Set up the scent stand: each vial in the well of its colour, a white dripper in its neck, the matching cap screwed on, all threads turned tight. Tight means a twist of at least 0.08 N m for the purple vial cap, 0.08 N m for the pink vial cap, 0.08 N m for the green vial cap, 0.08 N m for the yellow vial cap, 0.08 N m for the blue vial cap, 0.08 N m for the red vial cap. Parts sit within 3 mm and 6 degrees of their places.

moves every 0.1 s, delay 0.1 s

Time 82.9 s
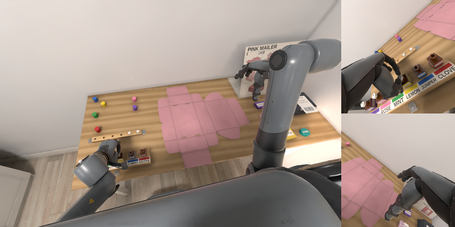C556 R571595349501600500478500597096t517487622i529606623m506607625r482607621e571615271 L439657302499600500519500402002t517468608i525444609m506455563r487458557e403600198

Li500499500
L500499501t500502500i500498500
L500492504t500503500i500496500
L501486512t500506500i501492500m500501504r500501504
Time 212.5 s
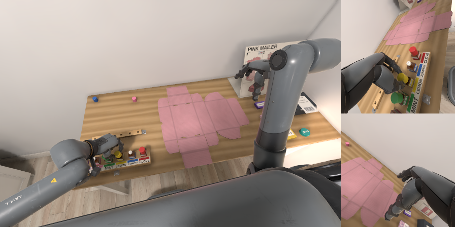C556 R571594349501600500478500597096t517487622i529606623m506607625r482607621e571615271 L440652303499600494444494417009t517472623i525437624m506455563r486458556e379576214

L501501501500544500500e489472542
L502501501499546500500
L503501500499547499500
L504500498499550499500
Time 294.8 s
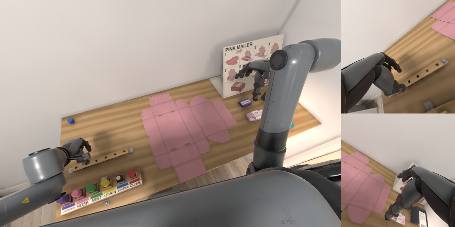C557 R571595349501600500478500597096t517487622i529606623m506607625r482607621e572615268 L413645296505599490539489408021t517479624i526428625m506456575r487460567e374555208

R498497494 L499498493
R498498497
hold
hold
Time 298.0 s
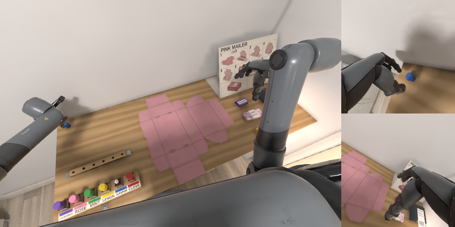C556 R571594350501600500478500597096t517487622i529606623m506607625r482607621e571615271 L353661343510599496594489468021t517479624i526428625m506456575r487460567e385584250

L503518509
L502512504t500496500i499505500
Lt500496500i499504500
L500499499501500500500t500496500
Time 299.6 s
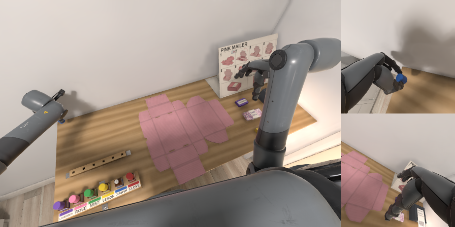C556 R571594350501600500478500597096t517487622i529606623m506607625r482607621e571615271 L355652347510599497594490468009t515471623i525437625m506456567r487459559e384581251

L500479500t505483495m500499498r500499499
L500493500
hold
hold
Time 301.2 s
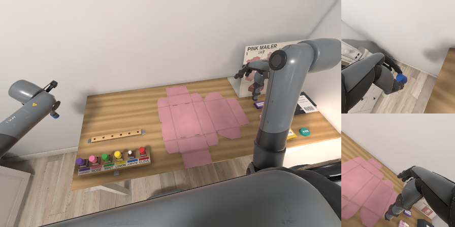C556 R571595349501600500478500597096t517487622i529606623m506607625r482607621e571615270 L355642346510599497594489468009t515472623i525437625m506455564r487458557e381578248

hold
hold
hold
hold
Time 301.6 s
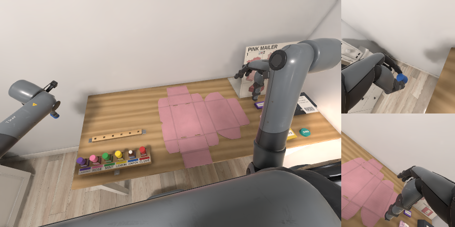C556 R571594350501600501478500597096t517487622i529606623m506607625r482607621e571615271 L355642347510599497594489468010t517472624i525437625m506455564r486457556e382578250

L500500500
L501499499
L505492496
L513486494500501500500
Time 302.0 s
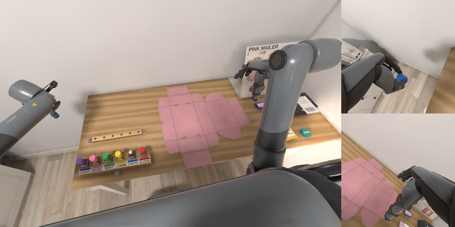C556 R571594350501600500478500597096t517487622i529606623m506607625r482607621e571615271 L355642347510599497594489468010t517472624i525437625m506455564r486457556e382578249

L531488487500503500500
L548493479500505500500
L558497473500507501500t503482495
L559498473500508501500e496499479
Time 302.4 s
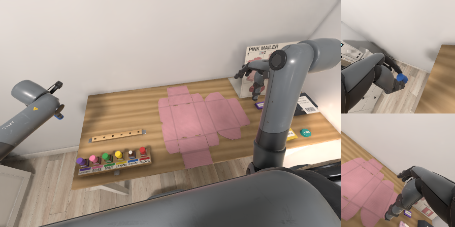C556 R571595349501600500478500597096t517487622i529606623m506607625r482607621e571615270 L368638341510599497593490464010t517472624i525437625m506455564r486457556e379577242

L560500474500509500500
L560501474500509500500
L560502474499510500500
L561502473499511500500
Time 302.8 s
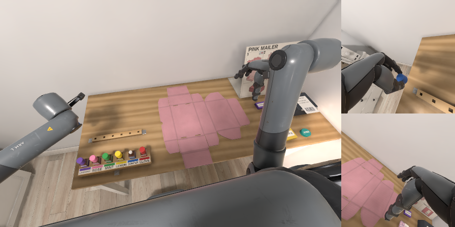C556 R571594350501600500478500597096t517487622i529606623m506607625r482607621e571615271 L393637330508600496588492453010t516472624i525437625m506455564r486457556e379578234

L561503473500510500500e505510497
L560504473500510500500
L559504474500510500500
L560506474500509500500
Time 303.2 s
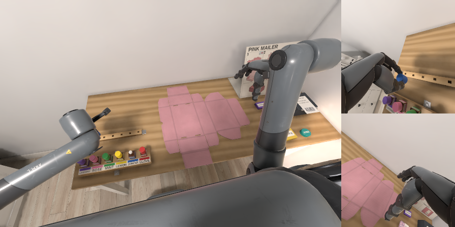C556 R571595350501600500478500597096t517487622i529606623m506607625r482607621e571615271 L419638318506600495579492440010t516472624i525437625m506455564r486457556e381583233

L560508475500508500500e518525509
L557510476500507500500e520525511
L545514480500505499500e519521508
L530517486499503499500e514515504
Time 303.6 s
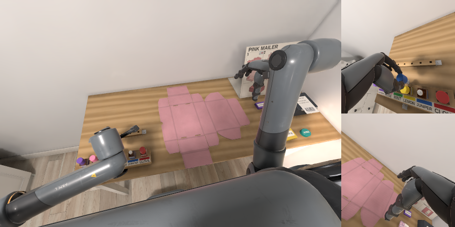C556 R571595350501600500478500597096t517487622i529606623m506607625r482607621e571615271 L445641307505600495571493430010t516472624i525437625m506455564r486457556e389594236

L514513493
L504505498500501500500
L500501500
L499500501500500500500
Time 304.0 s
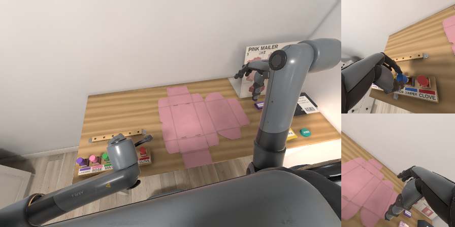C556 R571595350501600500478500597096t517487622i529606623m506607625r482607621e571615271 L453646303505600495569493428010t516472624i525437625m506455564r486457556e393598237

hold
L499501500501500499500
L499503500501500498500
L499505500
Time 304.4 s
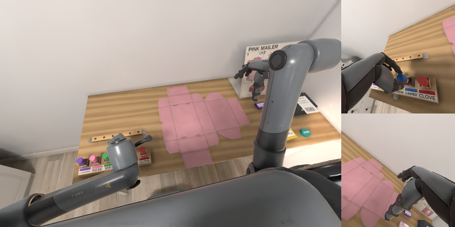C556 R571595350501600500478500597096t517487622i529606623m506607625r482607621e571615271 L453647304505600495569493428010t516472624i525437625m506455564r486457556e392598237

L500505500
L501506500501500500500
L501506500
L500505499
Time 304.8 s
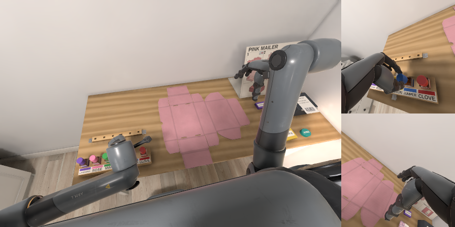C556 R571595350501600500478500597096t517487622i529606623m506607625r482607621e571615271 L453649304507600496569493428010t516472624i525437625m506455564r486457556e392598236

L500505499
L500505500
L500503500
hold
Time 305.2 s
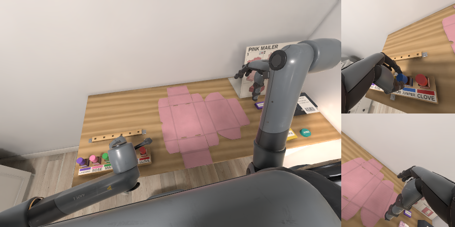C556 R571595350501600500478500597096t517487622i529606623m506607625r482607621e571615271 L453651304507600497569493428010t516472624i525437625m506455564r486457556e393598235

hold
L500500501500515500500
L500500502500531500500t504481494i498519492
L499500502500544500500e467457498
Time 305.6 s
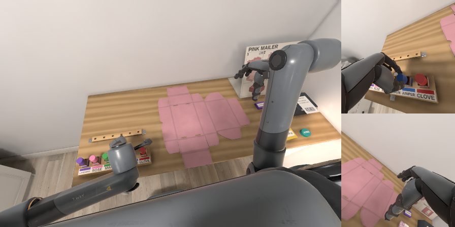C556 R571595350501600500478500597096t517487622i529606623m506607625r482607621e571615271 L453651304506600496563493423010t516472624i525437625m506455564r486457556e391596235

L500500502500553500500
L501500501500557500500
L501500501500557499500e478449508
L501500501500554499500
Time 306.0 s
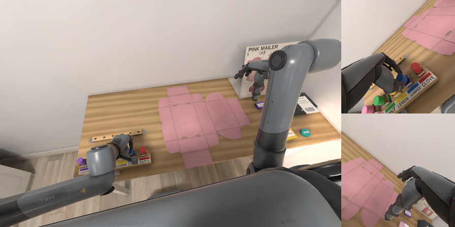C556 R571595350501600500478500597096t517487622i529606623m506607625r482607621e571615271 L453652305501600493495493400010t516472623i525437625m506455564r486457556e378577235

L501500501500551499500
L501500501500547499500
L501500501499543500500
L501500501499539500500
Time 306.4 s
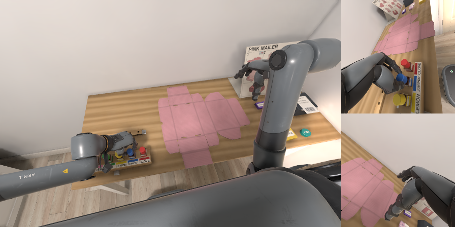C556 R571594350501600500478500597096t517487622i529606623m506607625r482607621e571615271 L454651305497600494428494431010t516472623i525437625m506455564r486457556e374560244

L501500500500535500500
L501500500500532500500
L500500500499531501500
L501500499499531501500
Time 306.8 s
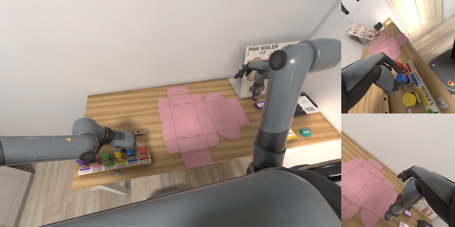C556 R571594350501600500478500597096t517487622i529606623m506607625r482607621e571615271 L454651305495600497403494477010t516472623i525437625m506455564r486457556e378544263

L502500498499532500500
L501500498499539500500
L501500498499548500500
L502500498500553500500e522512528
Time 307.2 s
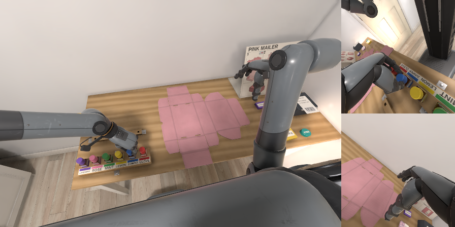C556 R571594350501600500478500597096t517487622i529606623m506607625r482607621e571615271 L454651305493600499404494527010t516472623i525437625m506455564r486457556e384544272

L502500498500556501500
L501500498500557501500e529506530
L500500498500558501500
L499500498500557501500e528499524
